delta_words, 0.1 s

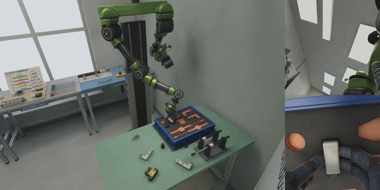R 178 844 988, 1 100 -1, 91 -1 42, 20, tips 0 -19 145, 12 17 146, -12 17 146. L 117 257 1264, -23 -85 -48, -38 -37 85, 126, tips 0 75 145, 12 -74 147, -12 -74 147. Base. Camera 930, -3 51 86, 100 7 0

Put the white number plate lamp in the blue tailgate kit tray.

R down 1 tipaway 0 open 4t500498500i500503500m500503500 L right 0 tipaway 0 B500500500
